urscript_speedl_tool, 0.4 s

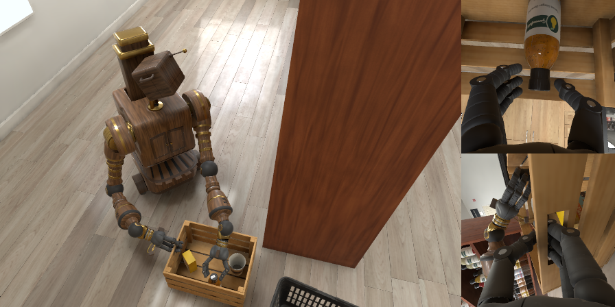R -267 1514 752, 92 33 -21, -32 95 8, 0, tips 0 -6 144, 23 2 146, 0 8 148, -23 4 146. L -85 1537 611, -24 62 -75, 95 0 -31, 53, tips 0 37 145, 23 -34 146, 0 -34 146, -23 -34 147. Camera 1715, 0 74 68, 100 0 0

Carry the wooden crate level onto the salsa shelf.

speedl(in_tool([0.000, 0.000, 0.000, 0.00, 0.00, 0.00]), a=5) # right
rq_move(255) # right
set_thumb([0.000, 0.000, 0.000]) # right
set_index([0.000, 0.000, 0.000]) # right
set_middle([0.000, 0.000, 0.000]) # right
set_ring([0.000, 0.000, 0.000]) # right
speedl(in_tool([-0.095, 0.012, -0.129, 0.00, 0.00, 0.00]), a=5) # left
rq_move(148) # left
set_thumb([0.000, 0.000, 0.000]) # left
set_index([0.000, 0.000, 0.000]) # left
set_middle([0.000, 0.000, 0.000]) # left
set_ring([0.000, 0.000, 0.000]) # left
